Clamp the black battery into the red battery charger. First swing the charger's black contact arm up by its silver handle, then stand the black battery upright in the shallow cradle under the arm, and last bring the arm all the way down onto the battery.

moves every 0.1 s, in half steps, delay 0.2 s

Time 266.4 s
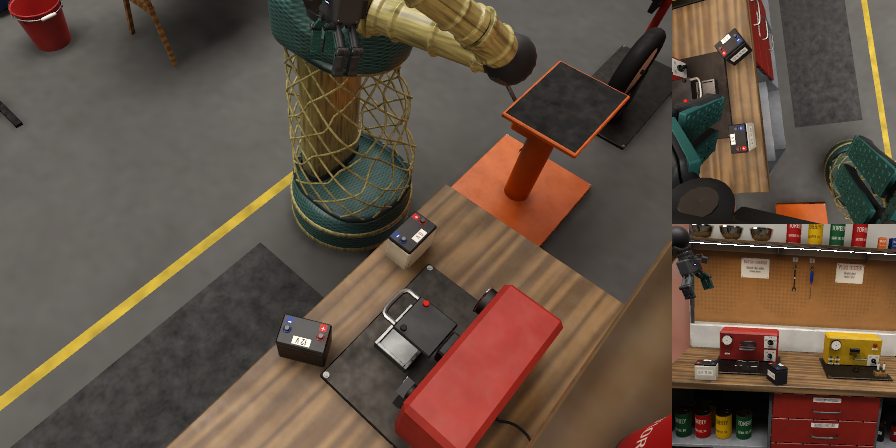C556 R499673462485594468463525590112e601693492

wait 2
R498500501501500502500
R494502502501498504500
R492504500504498505500e498498501
R487504500504496507500e504496505
R484506501505496511500e504498507
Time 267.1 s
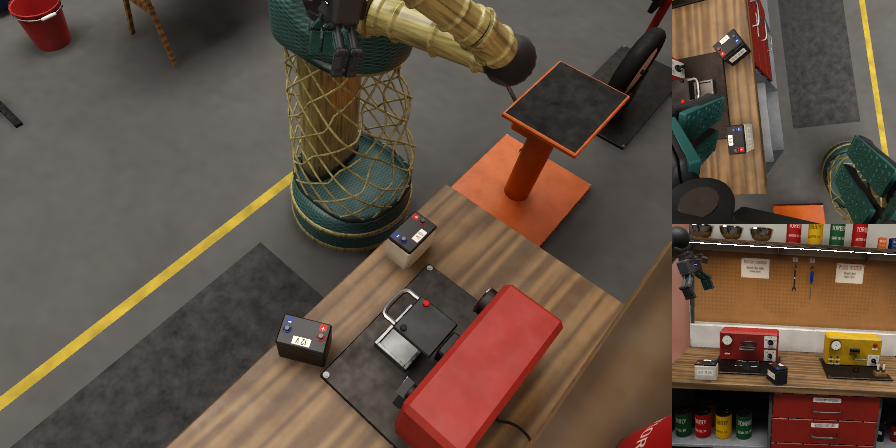C556 R497673462483594470461522590112e601694492

R480508504508494512500e503502503
R476508503510492514500e502502501
R471510502511492516500e503502503
R470510503512492519500e504502507
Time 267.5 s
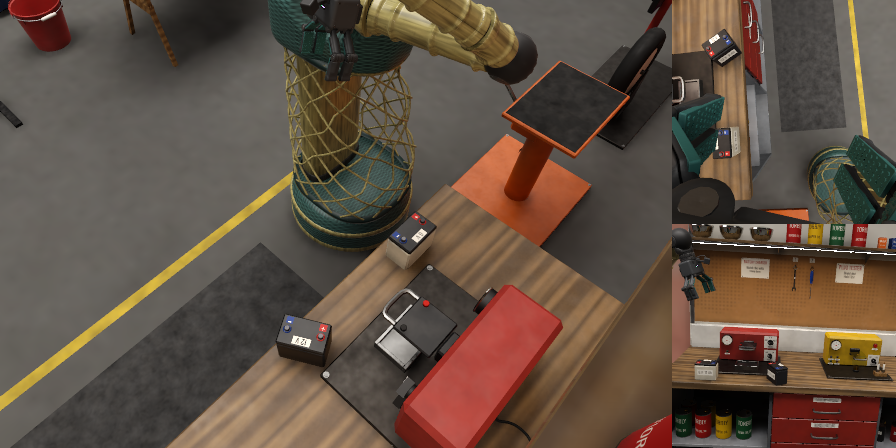C556 R492675462476594475455512588112e602693493

R466508504515490521500e508506506
R464508505517488522500e503504503
R459510504520486523500e509504508
R457508504523484527500e507504508
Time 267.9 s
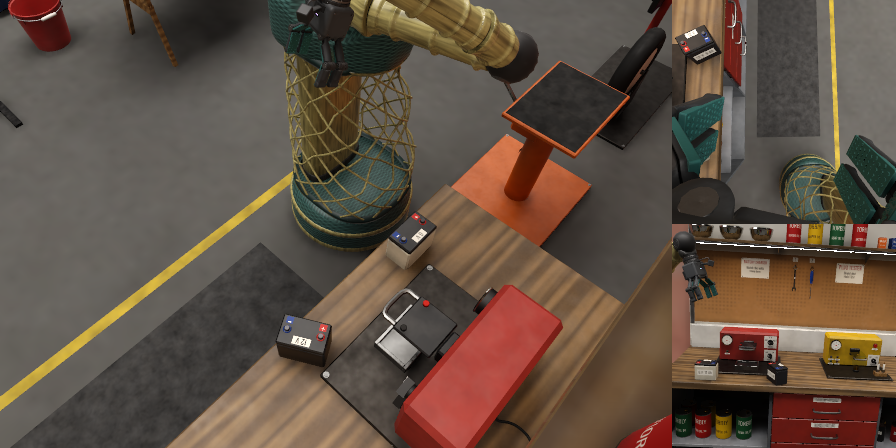C556 R486677462465592482448497585112e603693494

R457506504525482528500e507506508
R457504504528480529500e507506510
R455502503530478531500e507506510
R454498501534476531500e510506512
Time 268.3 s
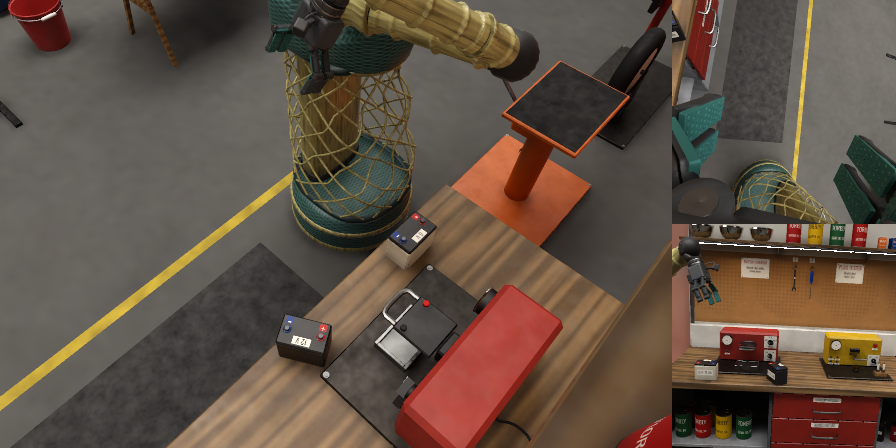C556 R475679463447585494439467572112e604693496

R454494499537474533500e507506510
R455490495541472534500e510508512
R456488492544472535500e508506512
R459486487548470536500e510510514
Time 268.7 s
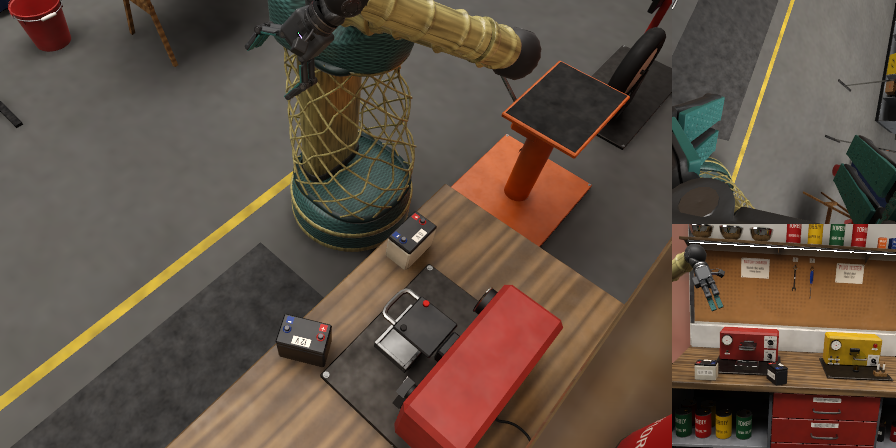C556 R465677462429570504438435544112e605693498

R463482480552468534500e513508515
R467480472554466534500e510508514
R471478465557464535500e511508516
R477476457561464536500e511506516
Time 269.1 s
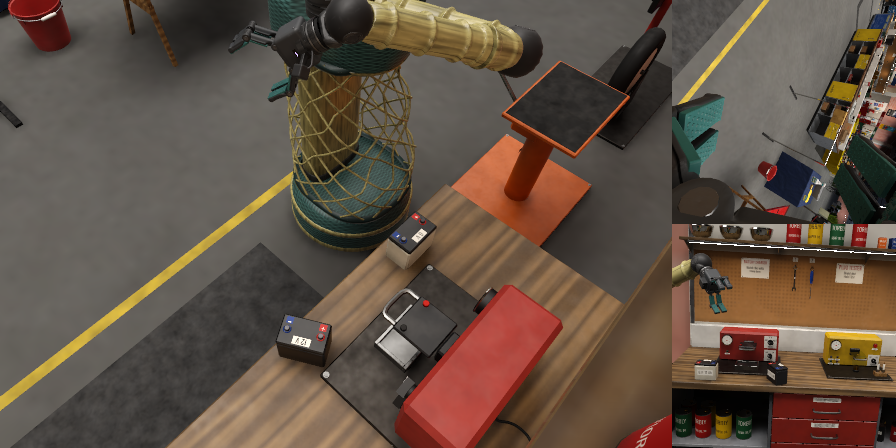C556 R457674458414551508450414506112e607694500

R486476446563462537500e514508519
R494480437566462539500e511510517
R501486427568462540500
R509490418570460539500
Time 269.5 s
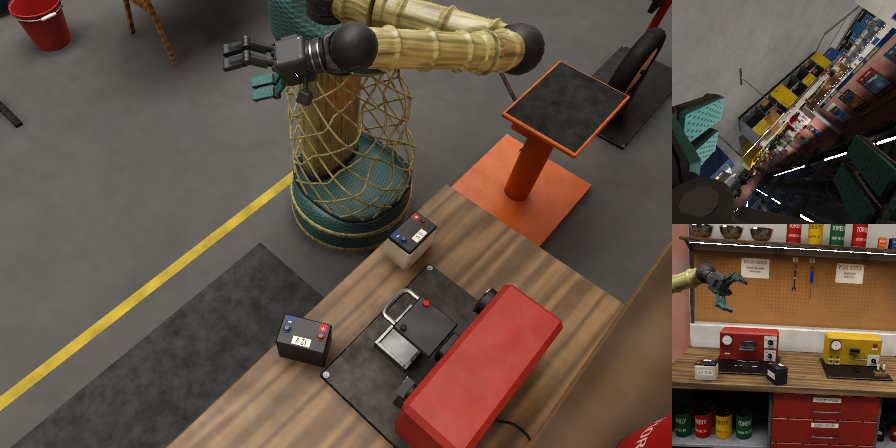C556 R454669445402520498484417447112e609695504

R521496408571460541500
R533504402571458541500
R544514397571458543500
R550522402566458545500
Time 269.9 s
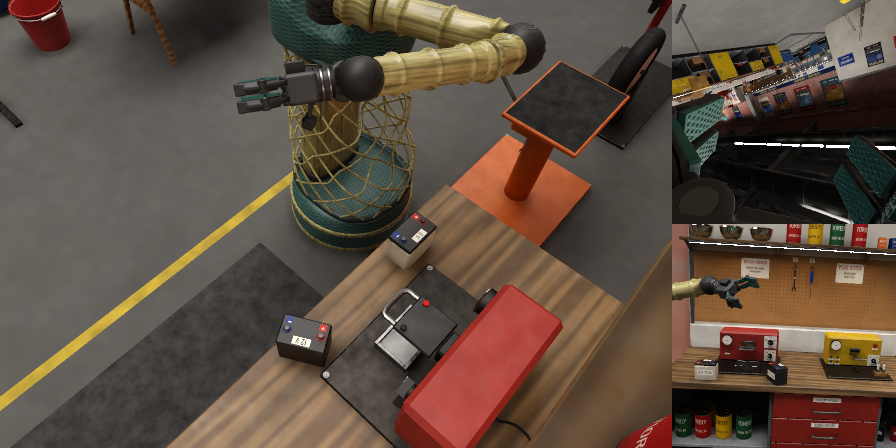C556 R458669427403500476521451415112e611696507

R548524417552462543500
R544520437539468540500
R539514451534472542500e502546501
R540510459528476544500e503538503
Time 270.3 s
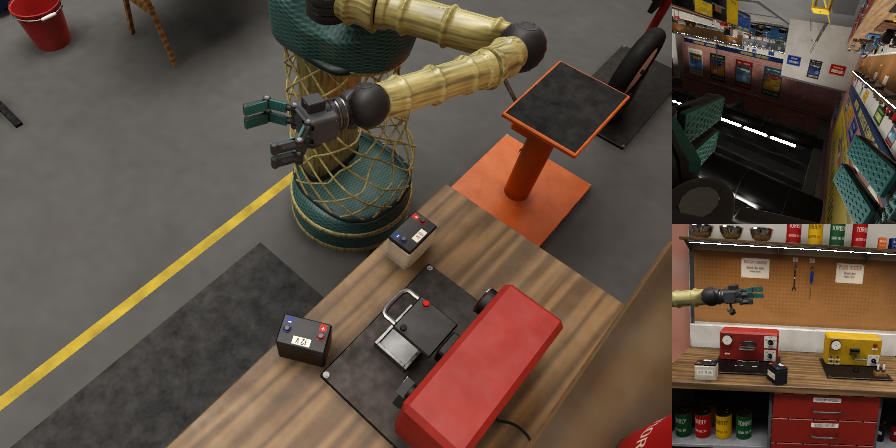C556 R468674409416486448552499415112e613701509

R540506465525478549500e498532499
R531510464526480553500e492526488
R510524457529482550500e483514470
R489546451536482543500
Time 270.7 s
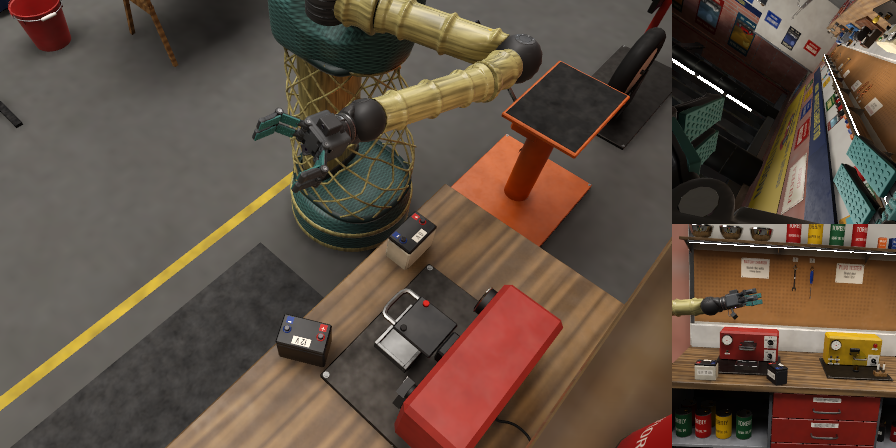C556 R476676400433471431559537428112e612708508

R483560449539478539500
R486574454539476534500e462494444
R490582459538474530500e465486446
R497590461542472529500e464476448
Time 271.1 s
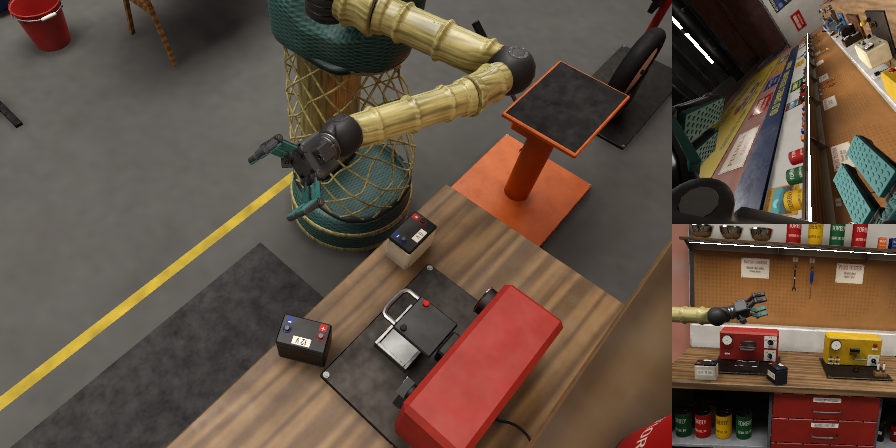C556 R474691388456477413551574455112e606708498

R510592457548470529500
R527578457548472527500
R537572462546474528500
R544564466542472527500e480392481
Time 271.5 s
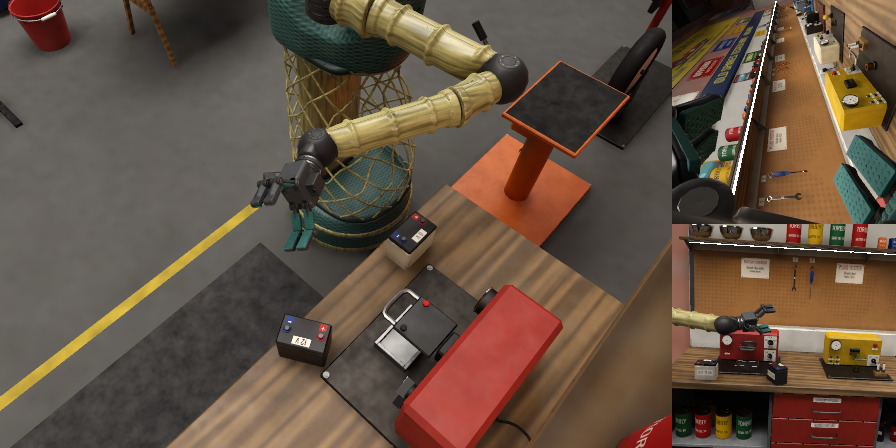C556 R476707380475498403540591487112e599706489

R544560472539470526500e475368480
R550554479538466524500e474396483
R552552486535466521500e478426488
R552550491533466519500e475440487
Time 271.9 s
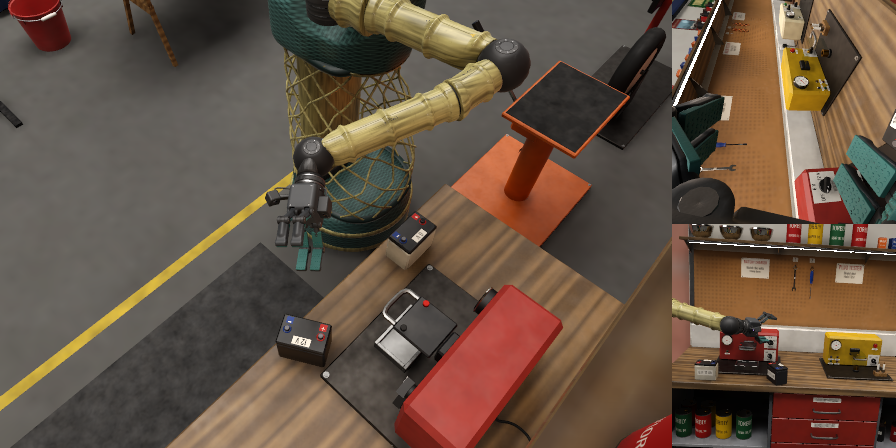C556 R488722373497525403517596524112e595688485

R549546498529464519500e476444489
R549538502525464515500e476444490
R548534507523466514500e474446491
R547528511520466513500e477452492
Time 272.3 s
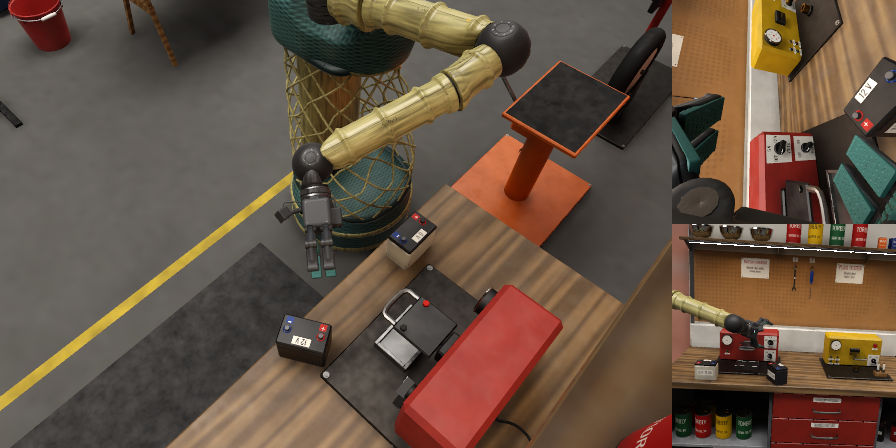C556 R498731372514542410498591542112e590677483

R546524513518466511500e477458492
R542522515517468509500e477460494
R538516516515468508500e477460494
R537512518512470507500e477464494
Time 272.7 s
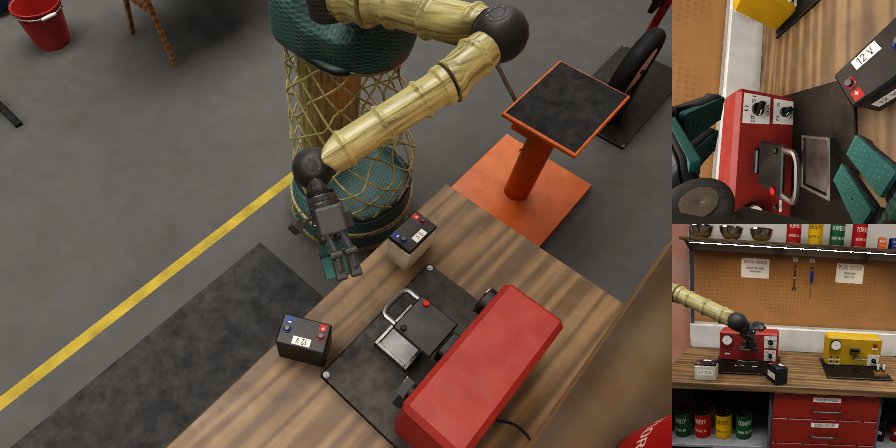C556 R508737375531555423478583551112e586667482

R533510519510472505500e480468496
R530508518509474503500e482470497
R528504517509476503500e482472497
R524504516507480504500e487478498
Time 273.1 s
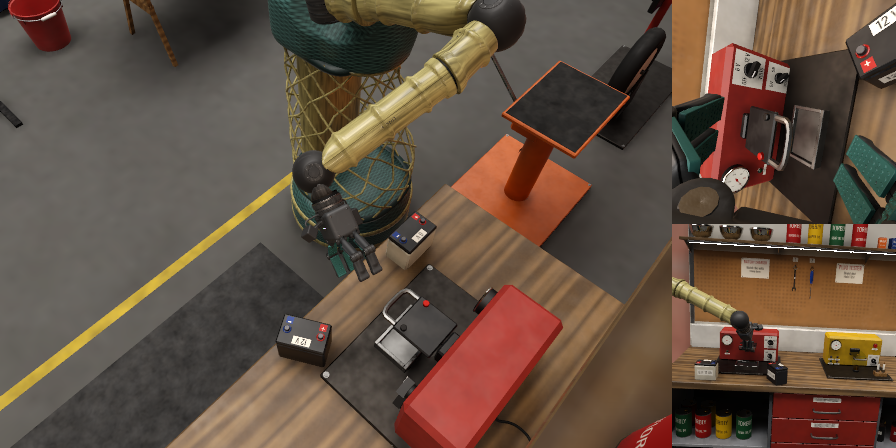C556 R516739379544562435464578550112e582660482

R519504515505482503500e487482498
R517502514504484501500e487484498
R514500512504486501500e489486499
R513498509502488501500e494488500
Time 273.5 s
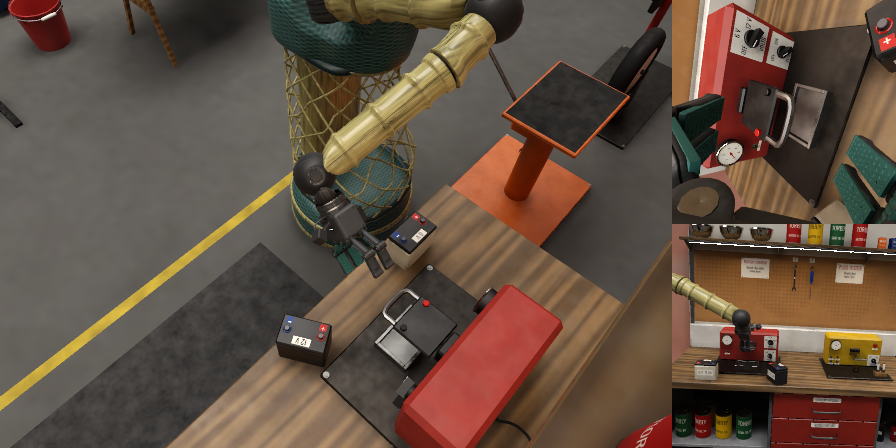C556 R520741382551566445454575548112e580656481

R511498507502492501500e496492499
R506500507502494499500e496494499
hold
R501500502
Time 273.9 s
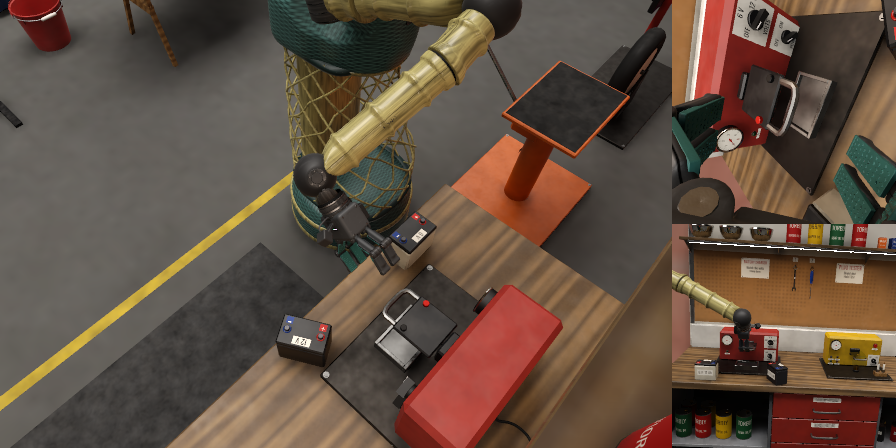C556 R522740384554567449451574546112e578654481

hold
hold
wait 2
R507510494500500500460
R513520488500500500460
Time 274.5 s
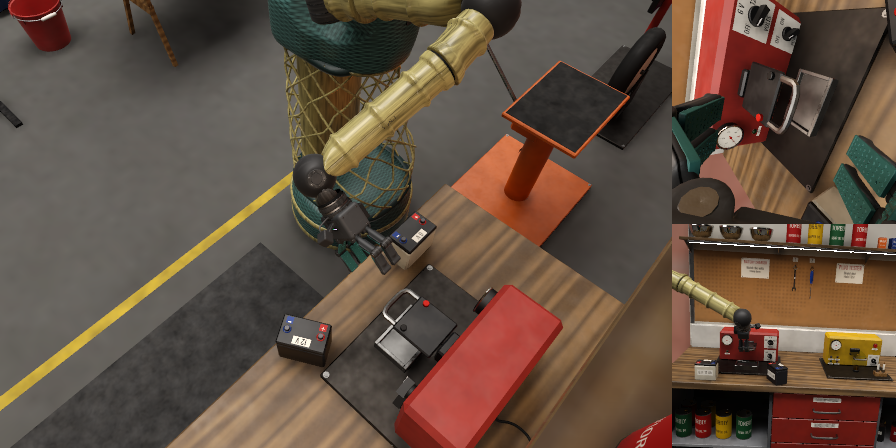C556 R522740384554567449451574546112e578654481

R516526485500500500460
R514526483500502500460
R514524485498502501466
R516526485
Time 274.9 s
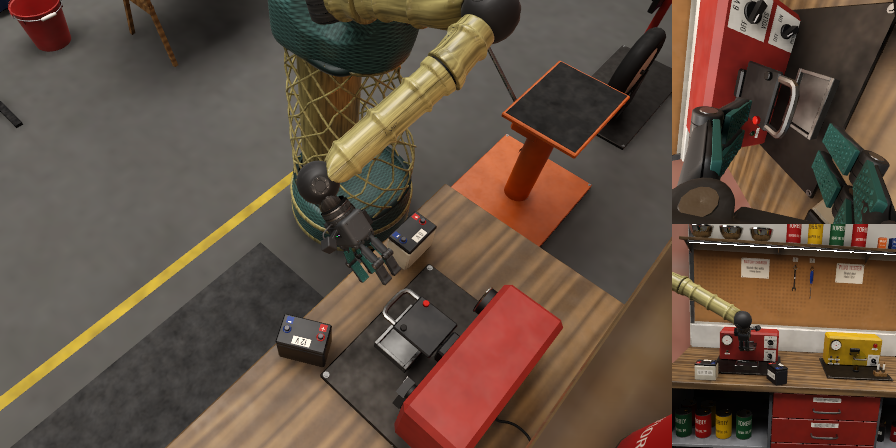C556 R525745381554567449452574546065e579658480

R518526484
R518526482
R518526482
R518526484
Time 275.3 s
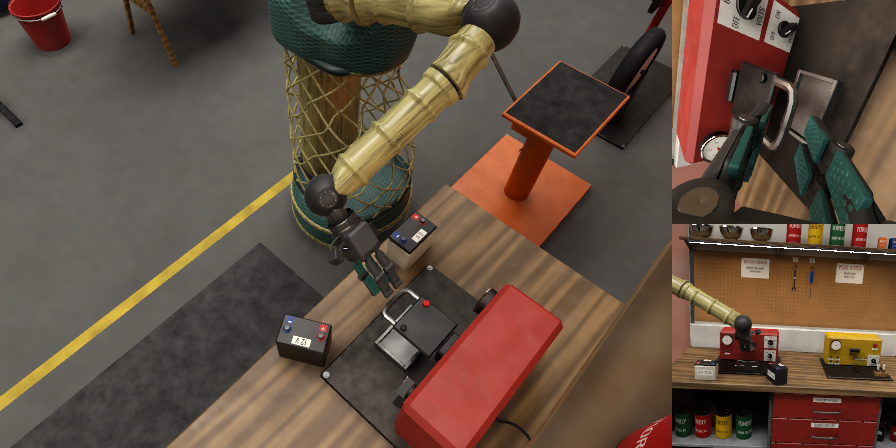C556 R529752376554567449452575546036e579662479

R518522484
R517518487
R510510493
hold
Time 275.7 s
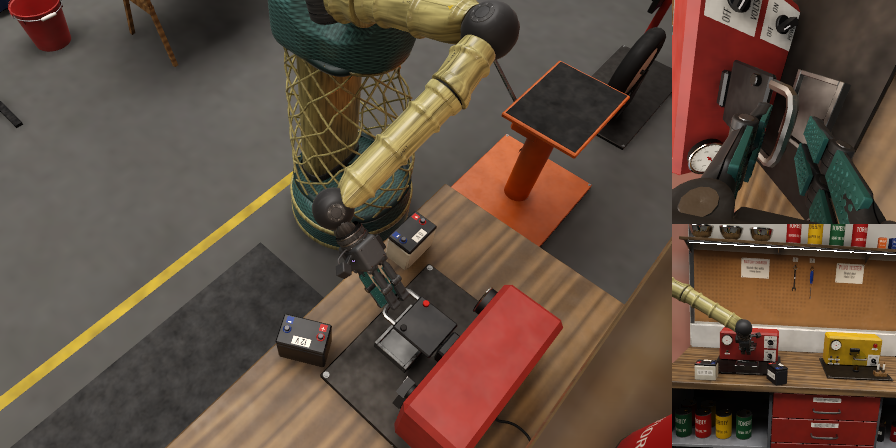C556 R532757373554567449452574546036e580665477

hold
R501498502500500500472
hold
hold
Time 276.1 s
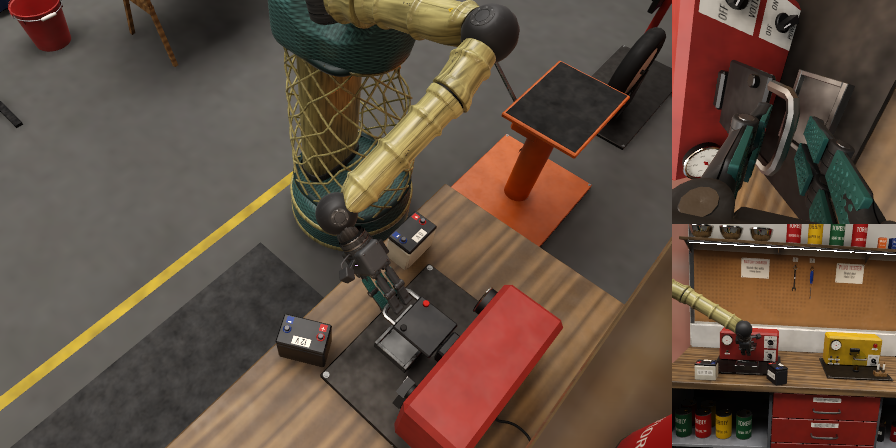C556 R533757373554567448452575546036e580666477

hold
hold
hold
R501498502500500500496
R501494502
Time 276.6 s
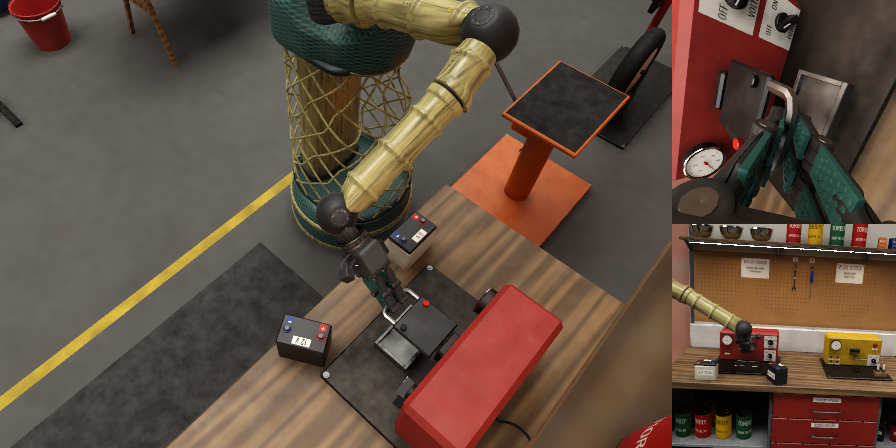C556 R533758373554567449452574546011e580666477

R500480500503500503500
R504458499504500505500
R510434493506500505500e510474520
R518418484506500507500
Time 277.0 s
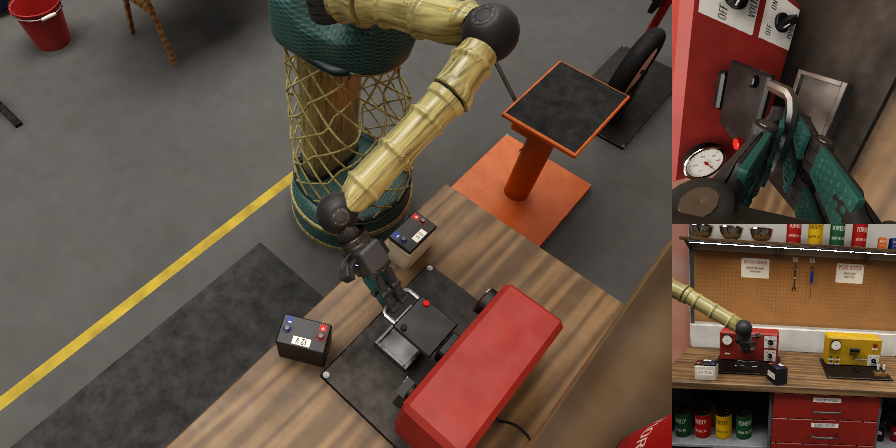C556 R533755372552569450450572548011e581664479

R528418475507500508500
R536420466507500510500
R544428460509500510500
R549436454509500510500
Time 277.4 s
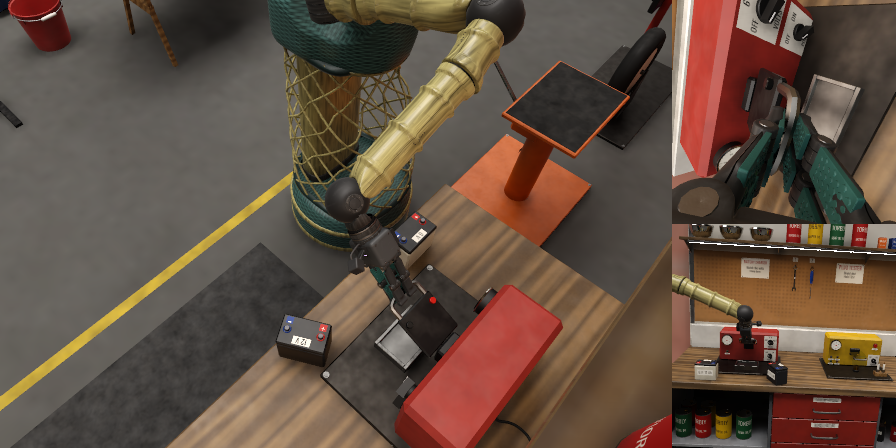C556 R537739369548575455446566552011e583657484

R555448448507500508500
R557458447506500507500e500512492
R549474456506500505500
R540484465503500503500
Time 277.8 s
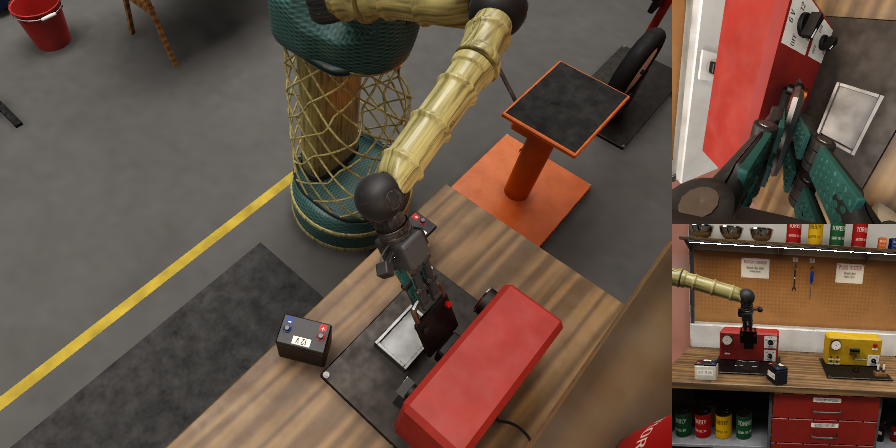C556 R548727358542582460441558557011e583658484

R528490475501500502500
R521494481501500502500
R512496490
hold
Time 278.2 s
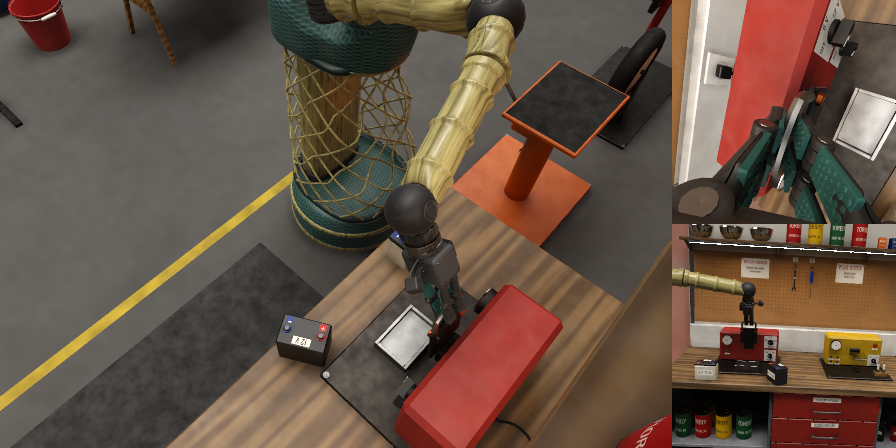C556 R556724351538585464439552559011e582660481

R502498501
hold
R502498501499500498521
hold
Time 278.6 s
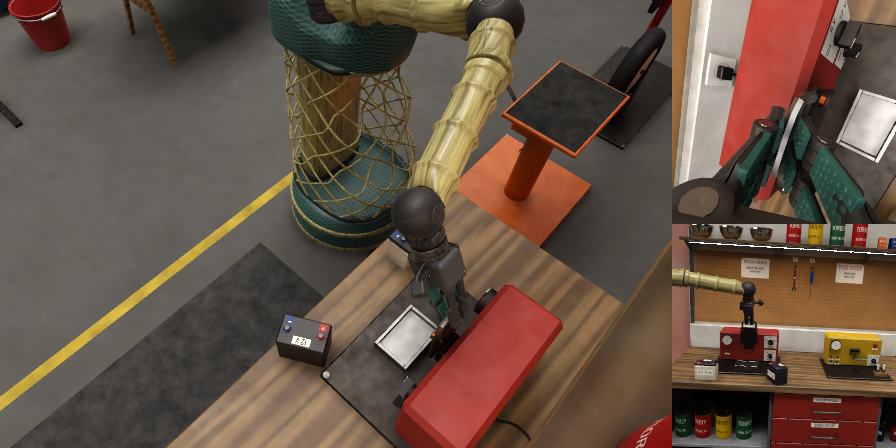C556 R556724350538585464439552559011e582661481

R499498502
R499498502
R499496502
R493484506501502502500
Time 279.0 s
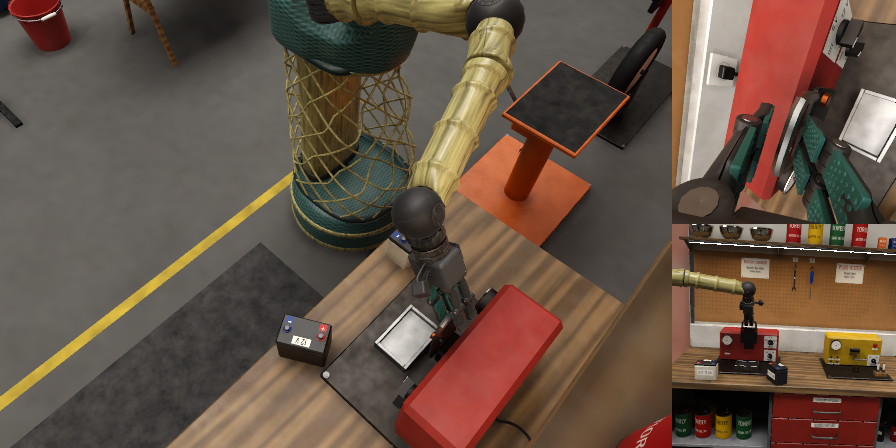C556 R556723350539585464439553559032e582660481

R483472513501504504507
R467460522502512508500
R451460525506518513512
R444482517507522517500
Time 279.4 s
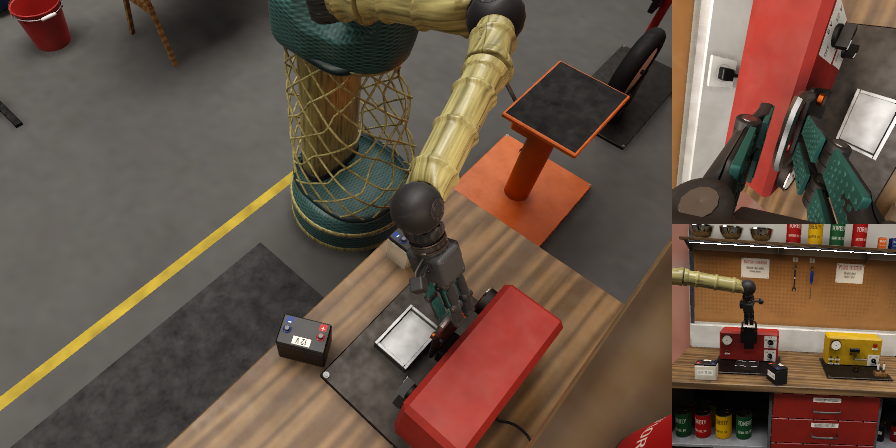C556 R552719353534586463440551562039e583658483

R440512508508526520505
R436528502508528520500
R436528502508530520506
R435524505508530520500
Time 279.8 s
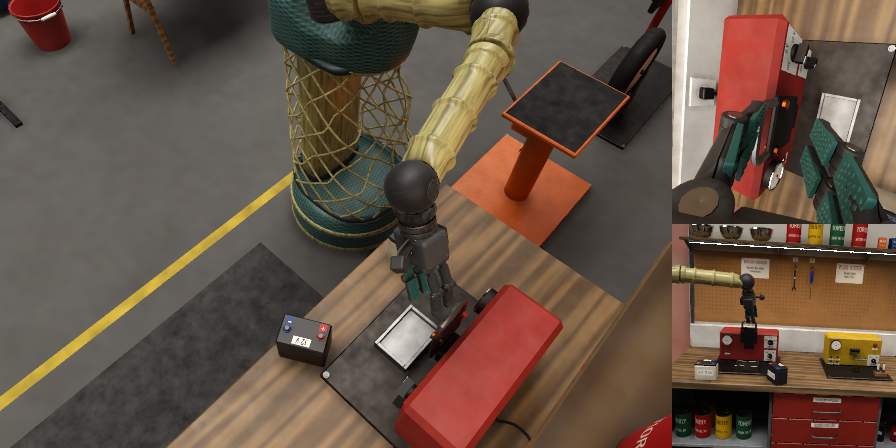C556 R539719355515592463447539575051e585662484

R437524506509528522506
R437526504509528522500
R439528504508528520505e498558478
R437526504508528520500
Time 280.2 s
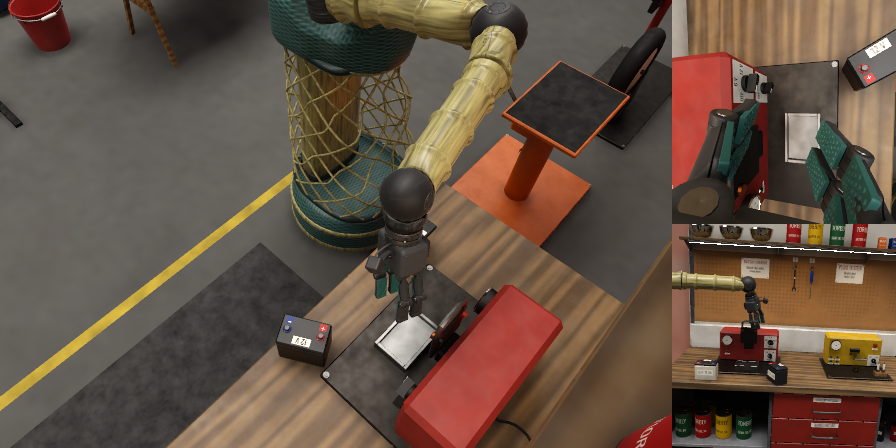C556 R525724356493595468459526587064e586672480

R437524504508528520506
R437524506508528520500
R437524506508528520505
R439528506508528520500
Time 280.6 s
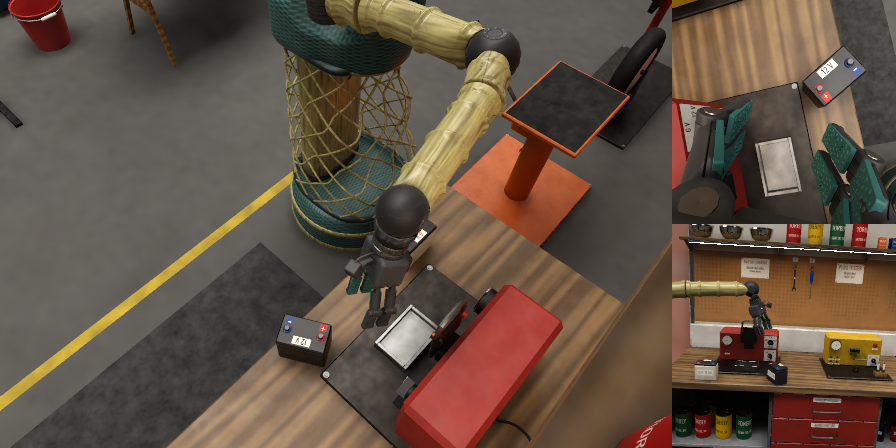C556 R511730356473594478476516596075e584683475

R441530505508528520506
R445538504508528520500
R447544505508528520504
R452552506510526520500
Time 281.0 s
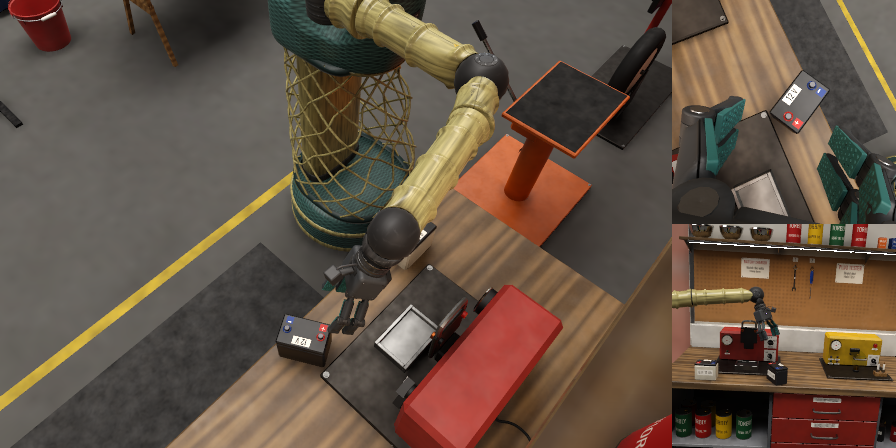C556 R498737357456589491495507600087e579696469

R454558506508526520504
R459562504508526519500
R468562503507524517500
R476550503506520513500
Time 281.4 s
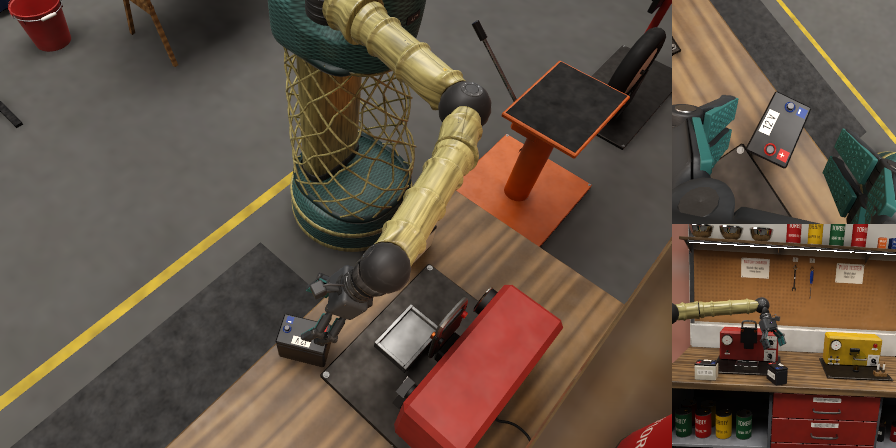C556 R489748358444583505512502599096e571711463

R485536505503514510500
R493518504502506506500
R499504504501500502503
R501498502500500500503
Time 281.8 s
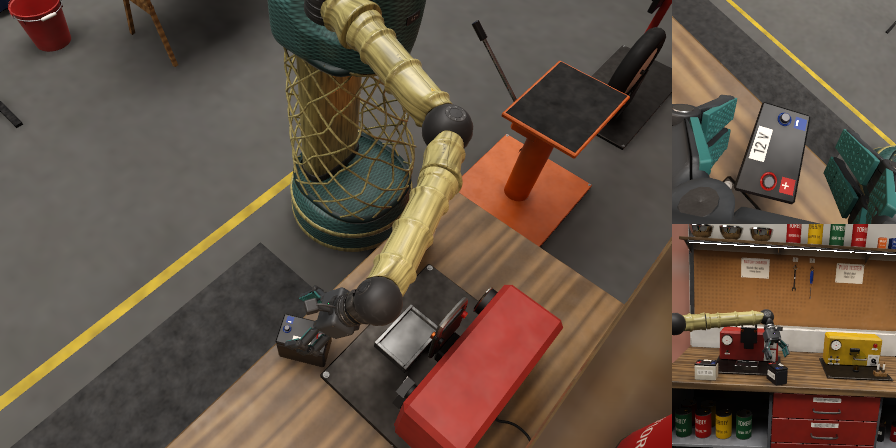C556 R484758358438577517526500597096e565719461

hold
hold
hold
hold
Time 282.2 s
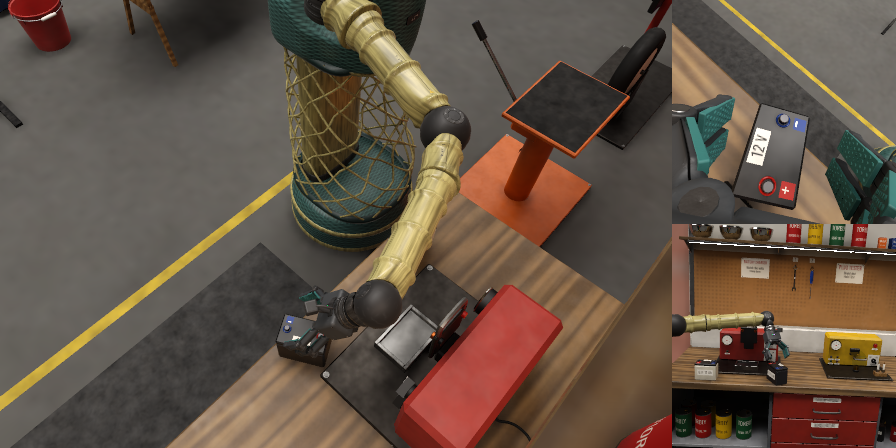C556 R484758358438577517526500597099e565719460

hold
hold
R502496501
hold
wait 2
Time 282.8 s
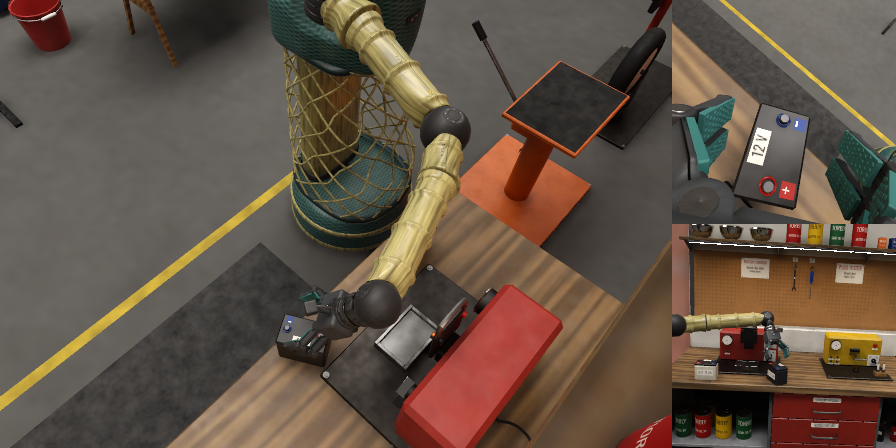C556 R484758358438577517526500597099e565719461

R501518502
R500538500500500500496
R499552498
R499556498500500500493
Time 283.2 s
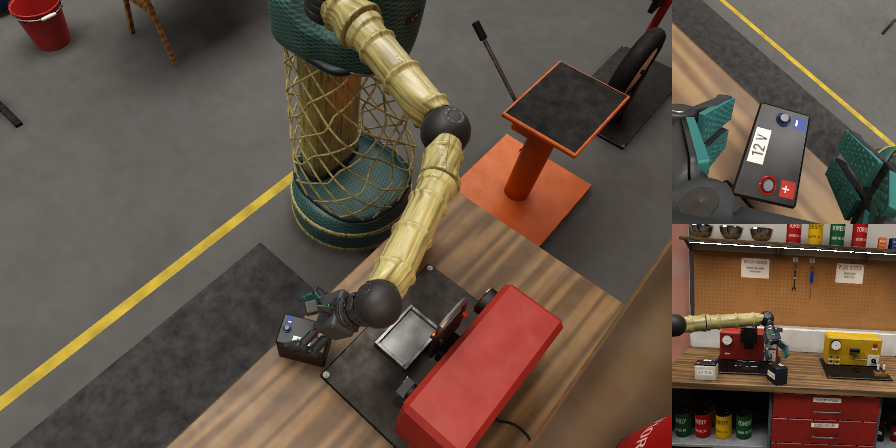C556 R484760358438577517526500597099e565721461

R501550502
R501536502
R501518502
hold
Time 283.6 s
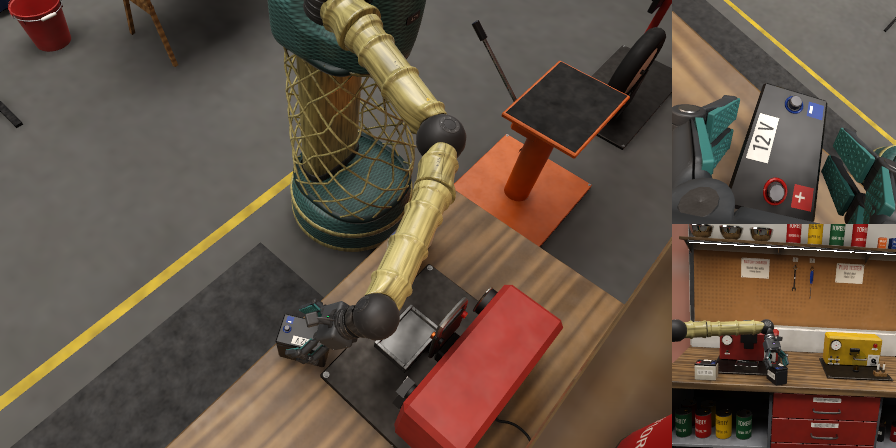C556 R484772358438576517526500597092e564727461

R501498502
R501498502499498498460
R501498502500500500460
R501496502500500500460
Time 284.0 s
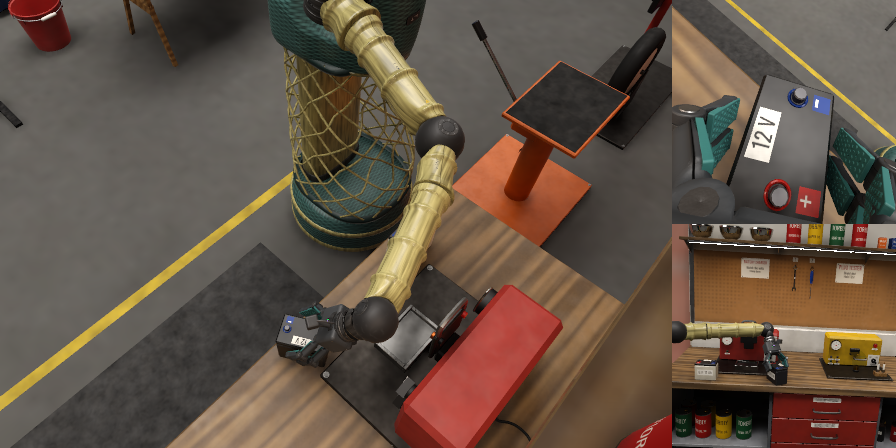C556 R484774358438577517526500597092e564727461

R501498502500500500460
R500498500500500500490
R500498500500500500490
R501498502500500500490
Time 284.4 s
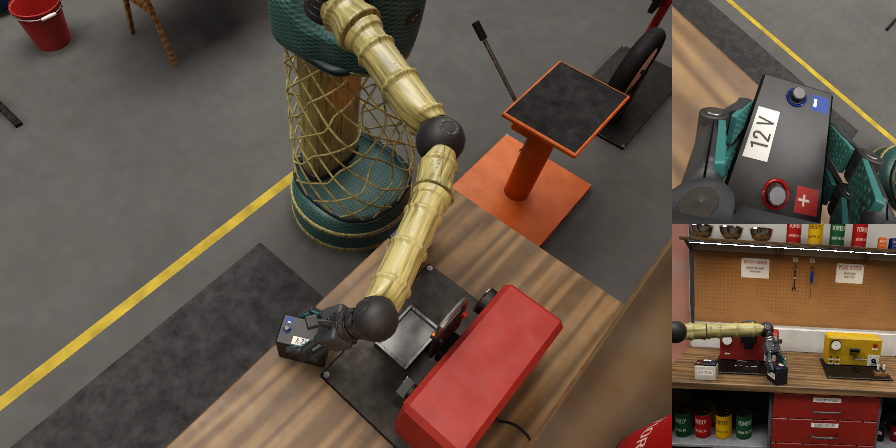C556 R484773358438577517525500597070e564727461

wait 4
R502486501
R505472503
R510454505
R513440509498498501500
R522430510498496501500
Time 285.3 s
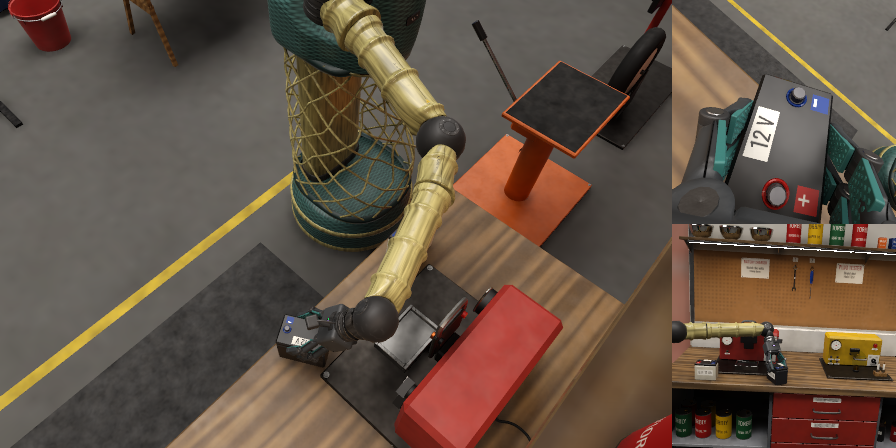C556 R485770358438577517525499597070e565725461

R529432512499492502500
R534446515499486502500
R541464517501480502500
R543476516501478502500
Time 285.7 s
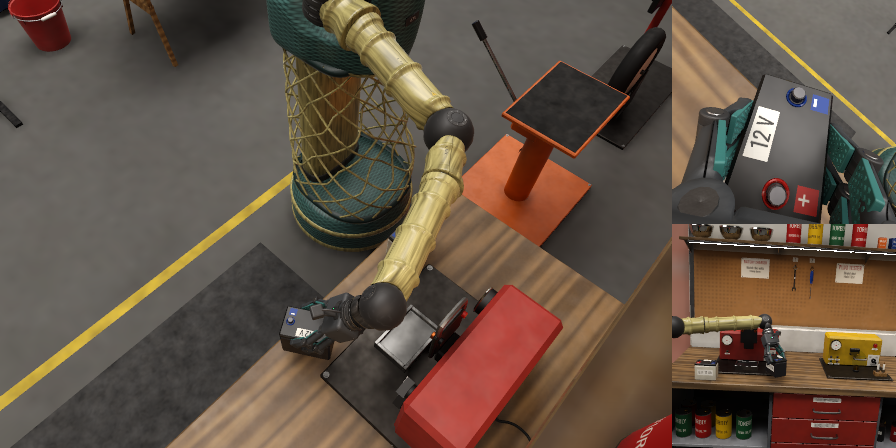C556 R489760359437577512519500598070e572720465

R540486515500476500500
R538492514500474500500
R537494512500474500500
R541492513501476502500
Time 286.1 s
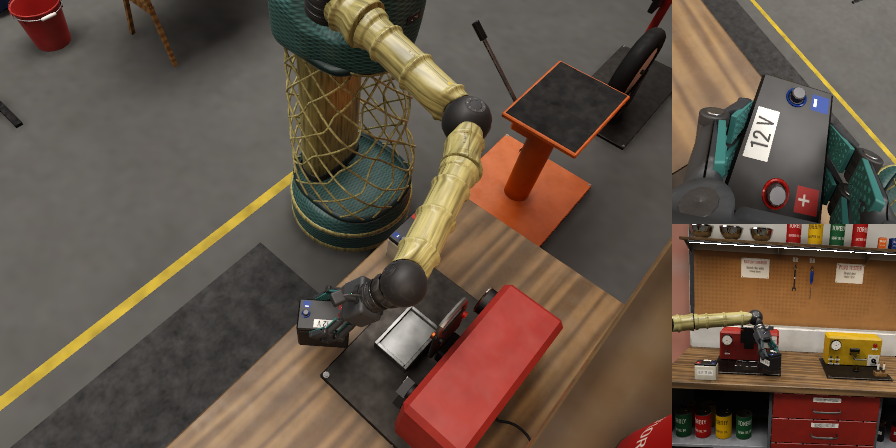C556 R498758363436577500500500600070e583720473

R546486515501476502500
R546484515500474500500
R546486513500474500500
R545490510501476502500
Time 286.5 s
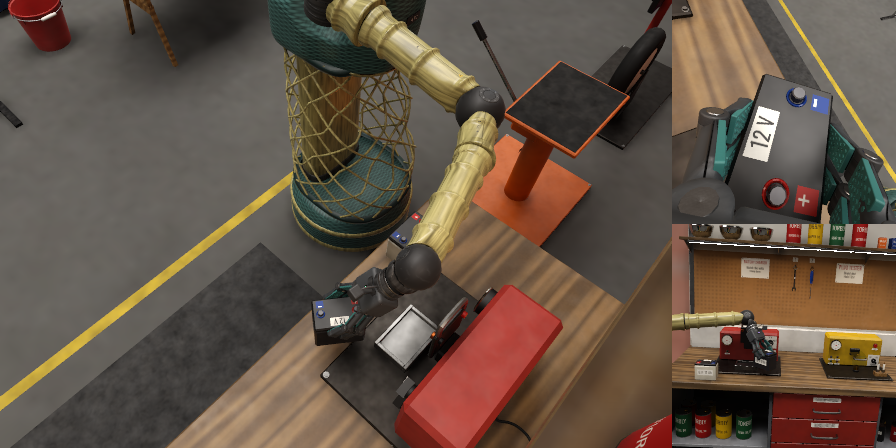C556 R506758364437577489483500599070e592719482

R548492507501476502500
R547490505500476500500
R551488503500474500500
R551486503498474501500
